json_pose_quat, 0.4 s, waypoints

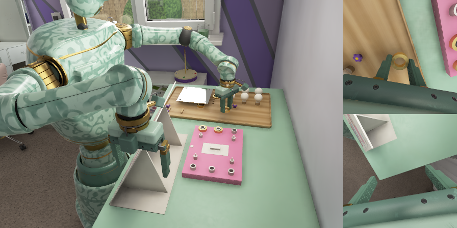R 508 -369 282, 0 1 -100, 100 3 0, 110. L 569 292 62, 1 -2 -100, -48 -87 1, 36. Base. Camera 767 -731 700, -36 76 -54, 92 39 -7
{"right": {"position": [0.508, -0.369, 0.282], "rotation": [0.001, -0.696, -0.718, -0.003], "gripper": 0.110}, "left": {"position": [0.569, 0.292, 0.062], "rotation": [0.006, 0.968, -0.250, 0.008], "gripper": 0.036}, "base": [0.000, 0.000, 0.000]}

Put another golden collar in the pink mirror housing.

{"right": {"rotation": [0.001, -0.691, -0.722, -0.002]}, "left": {"position": [0.605, 0.221, 0.096], "rotation": [0.008, 0.920, -0.392, 0.006], "gripper": 0.026}, "base": [0.000, 0.000, 0.001]}
